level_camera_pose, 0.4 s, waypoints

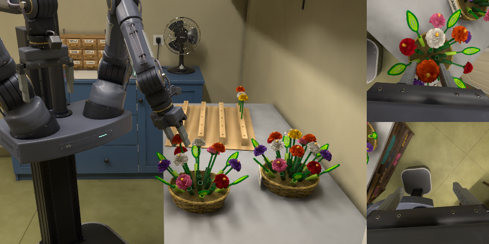R -346 308 942, 0 100 0, -73 0 -69, 110. L 1 521 1102, 42 91 1, 70 -31 -64, 48. Base. Camera 1512, 1 38 93, 100 -2 0
R414577485500600500427500431110 L500630525542591501570469436048 B500500500

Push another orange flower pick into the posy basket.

L502638524543590501569468435038
